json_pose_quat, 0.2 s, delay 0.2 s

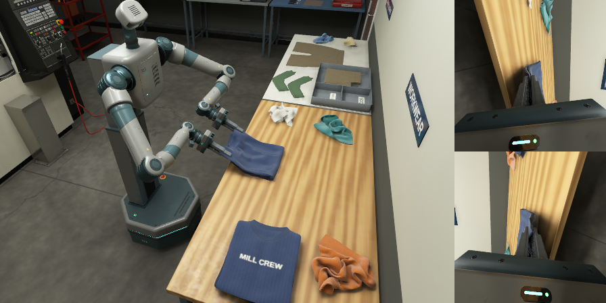R 590 -103 909, 89 1 -45, -45 0 -89, 8. L 587 125 909, 89 1 -45, 45 1 89, 8. Base. Camera 1012 -1257 1941, -27 73 -63, 94 33 -2
{"right": {"position": [0.590, -0.103, 0.909], "rotation": [0.375, -0.603, 0.599, -0.369], "gripper": 0.008}, "left": {"position": [0.587, 0.125, 0.909], "rotation": [0.369, 0.598, 0.606, 0.374], "gripper": 0.008}, "base": [0.000, 0.000, 0.000]}

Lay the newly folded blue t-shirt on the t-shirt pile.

{"right": {"position": [0.610, -0.103, 0.965], "rotation": [0.350, -0.619, 0.613, -0.346], "gripper": 0.006}, "left": {"position": [0.606, 0.126, 0.964], "rotation": [0.346, 0.611, 0.619, 0.352], "gripper": 0.006}}
